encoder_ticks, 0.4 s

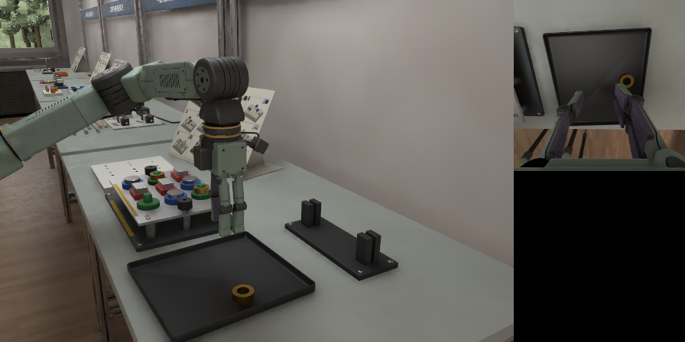R joints 7 114 87 82 66 96 -80, 575 -428 986, -1 1 -100, -18 -98 -1, 51. Torso joints 615. Base. Camera 179 -1015 1305, 59 74 -31, 78 -63 0
2122,3349,3043,2985,2796,3139,1134,51,615,0,0,2048

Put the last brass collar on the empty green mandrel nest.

2254,3310,3102,2875,2836,3113,1130,51,615,0,0,2048
